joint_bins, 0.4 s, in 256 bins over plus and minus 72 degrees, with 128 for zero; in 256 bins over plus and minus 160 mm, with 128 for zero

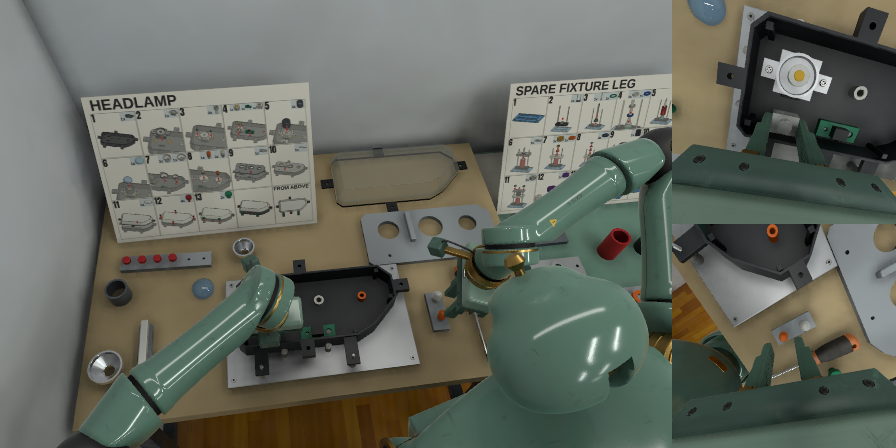R joints 133 30 -99 136 -103 83 -160, 372 -59 88, 10 15 -98, 86 -50 1, 30. L joints 125 67 -103 133 -121 99 22, 451 261 51, 16 -3 -99, -23 -97 -1, 33. Torso joints 170. Base. Camera 89 314 902, 52 -24 -82, -37 -93 4

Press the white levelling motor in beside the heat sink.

128 128 128 129 127 128 129 69 128 128 128 128 128 128 128 0 128 128 128 128
